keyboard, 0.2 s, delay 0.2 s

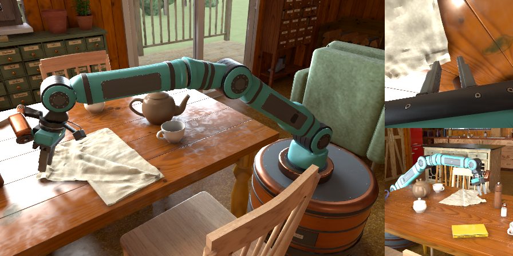R -432 509 680, -32 93 -15, 5 -14 -99, 30. Camera 1331, 0 49 87, 100 0 0

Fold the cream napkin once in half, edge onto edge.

> a7 f6 w3 i2 e3 j4
